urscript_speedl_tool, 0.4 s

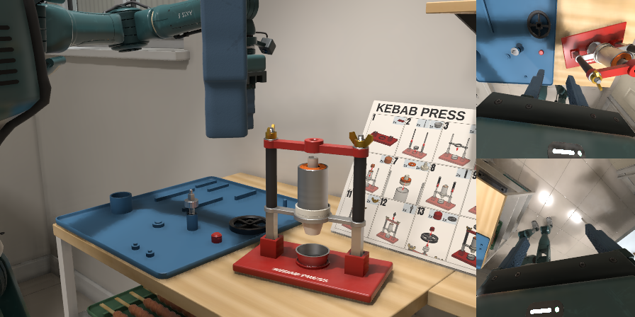R -9 42 327, 0 100 0, 3 0 -100, 110. L -2 166 972, 0 100 0, 56 0 -83, 44. Base. Camera 425, -1 24 97, 100 2 0

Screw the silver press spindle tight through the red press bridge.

speedl(in_tool([0.000, 0.000, 0.000, 0.00, 0.00, 0.00]), a=5) # right
rq_move(0) # right
speedl(in_tool([-0.036, -0.224, 0.125, -0.01, 0.01, -0.41]), a=5) # left
rq_move(154) # left
set_base([0.000, 0.000, 0.000])
